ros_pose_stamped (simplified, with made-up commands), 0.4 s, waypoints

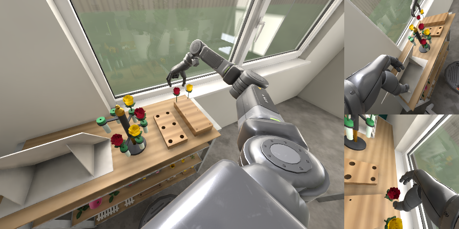R 548 -430 202, -1 0 -100, 64 77 0, 62, tips 15 8 124, 24 85 126, 6 85 125, -10 41 66, -22 39 60. L 313 297 402, 0 0 -100, -71 71 0, 46, tips 15 -16 124, 24 -77 125, 6 -78 125, -10 -40 66, -21 -39 59. Base. Head -35 47. Camera 57 -47 589, 56 -40 -73, -58 -82 0
right_pose: {position: {x: 0.5480, y: -0.4303, z: 0.2015}, orientation: {x: -0.340, y: -0.940, z: 0.001, w: 0.003}}
right_gripper: {position: 0.0619}
right_thumb: {thumb_x: 0.0147, thumb_y: 0.0082, thumb_z: 0.1240}
right_index: {index_x: 0.0237, index_y: 0.0850, index_z: 0.1256}
right_middle: {middle_x: 0.0059, middle_y: 0.0852, middle_z: 0.1252}
right_ring: {ring_x: -0.0098, ring_y: 0.0406, ring_z: 0.0655}
right_little: {little_x: -0.0215, little_y: 0.0391, little_z: 0.0599}
left_pose: {position: {x: 0.3132, y: 0.2972, z: 0.4024}, orientation: {x: 0.383, y: -0.924, z: 0.000, w: 0.002}}
left_gripper: {position: 0.0464}
left_thumb: {thumb_x: 0.0147, thumb_y: -0.0159, thumb_z: 0.1243}
left_index: {index_x: 0.0238, index_y: -0.0772, index_z: 0.1253}
left_middle: {middle_x: 0.0064, middle_y: -0.0775, middle_z: 0.1249}
left_ring: {ring_x: -0.0095, ring_y: -0.0401, ring_z: 0.0660}
left_little: {little_x: -0.0213, little_y: -0.0395, little_z: 0.0591}
base: {forward: 0.0000, left: 0.0000, turn_left: 0.000}
head: {pan: -0.616, tilt: 0.812}

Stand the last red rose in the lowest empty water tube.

right_pose: {position: {x: 0.5467, y: -0.4302, z: 0.1706}, orientation: {x: -0.340, y: -0.941, z: 0.001, w: 0.003}}
right_gripper: {position: 0.0584}
right_thumb: {thumb_x: 0.0147, thumb_y: 0.0122, thumb_z: 0.1240}
right_index: {index_x: 0.0237, index_y: 0.0830, index_z: 0.1256}
right_middle: {middle_x: 0.0059, middle_y: 0.0822, middle_z: 0.1252}
right_ring: {ring_x: -0.0098, ring_y: 0.0406, ring_z: 0.0647}
right_little: {little_x: -0.0216, little_y: 0.0395, little_z: 0.0596}
left_pose: {position: {x: 0.3131, y: 0.2973, z: 0.4024}, orientation: {x: 0.383, y: -0.924, z: 0.001, w: 0.002}}
left_gripper: {position: 0.0466}
left_thumb: {thumb_x: 0.0148, thumb_y: -0.0157, thumb_z: 0.1245}
left_index: {index_x: 0.0238, index_y: -0.0770, index_z: 0.1253}
left_middle: {middle_x: 0.0064, middle_y: -0.0774, middle_z: 0.1249}
left_ring: {ring_x: -0.0095, ring_y: -0.0401, ring_z: 0.0659}
left_little: {little_x: -0.0211, little_y: -0.0395, little_z: 0.0591}
